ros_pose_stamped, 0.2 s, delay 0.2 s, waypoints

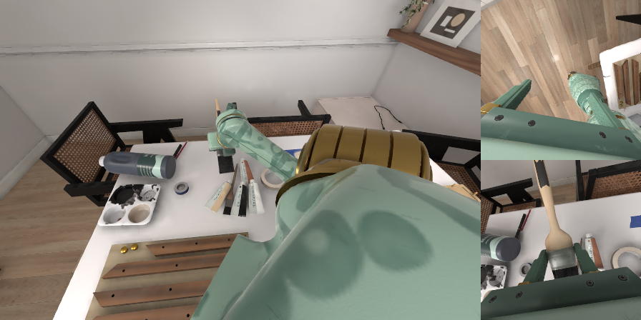R 397 -485 921, 45 -42 -79, -73 -68 -5, 50. L 386 433 1182, 0 0 -100, 0 -100 0, 110. Base. Head -62 45. Camera 109 -71 1363, 33 -62 -71, -88 -47 0
right_pose: {position: {x: 0.3966, y: -0.4854, z: 0.9211}, orientation: {x: 0.862, y: -0.387, z: 0.309, w: 0.107}}
right_gripper: {position: 0.0502}
left_pose: {position: {x: 0.3856, y: 0.4326, z: 1.1818}, orientation: {x: 1.000, y: 0.000, z: 0.000, w: 0.000}}
left_gripper: {position: 0.1100}
base: {forward: 0.0000, left: 0.0000, turn_left: 0.000}
head: {pan: -1.077, tilt: 0.791}

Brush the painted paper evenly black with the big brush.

right_pose: {position: {x: 0.3470, y: -0.5080, z: 0.9095}, orientation: {x: 0.863, y: -0.404, z: 0.284, w: 0.105}}
right_gripper: {position: 0.0403}
left_pose: {position: {x: 0.3855, y: 0.4323, z: 1.1815}, orientation: {x: 1.000, y: 0.000, z: -0.001, w: 0.000}}
base: {forward: 0.0002, left: 0.0001, turn_left: 0.001}
head: {pan: -1.063, tilt: 0.794}
